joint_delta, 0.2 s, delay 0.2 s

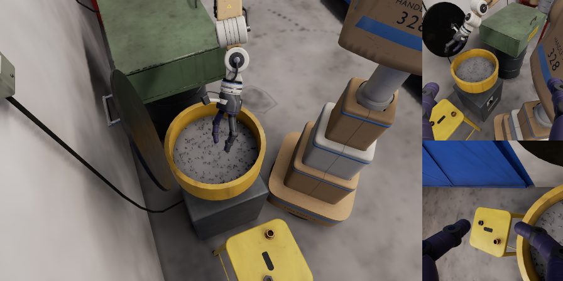R joints 88 75 -112 107 -23 -20 -118, 490 -423 1110, 69 11 -71, -46 -69 -55, 52, tips 0 -35 146, 0 34 146. L joints 140 49 -116 117 -11 46 -160, 299 68 1455, -13 -85 -52, -99 12 4, 126, tips 0 75 146, 0 -74 147. Torso joints 709. Camera 835 -267 1797, -43 -24 -87, -41 91 -5

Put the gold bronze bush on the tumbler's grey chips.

R528342460465426469483501t500500500i500500500 L500501500501500499500500
